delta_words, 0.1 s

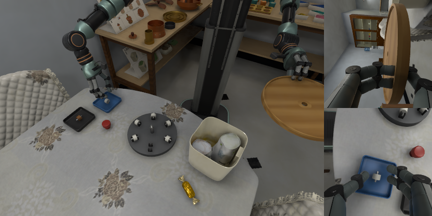R -259 541 577, 34 91 -25, -27 -16 -95, 34, tips 0 -26 145, 12 25 146, -12 25 146. L 480 394 484, -20 4 -98, 0 100 4, 8, tips 0 45 146, 12 20 117, -12 20 117. Base. Camera 611, -1 75 66, 100 1 0

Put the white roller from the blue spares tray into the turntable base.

R left 1 down 8 tipaway 0 close 1t500500500i500499500m500500500 L up 1 tipnear 1 close 8t500482498i500504494m500505494 B500500500
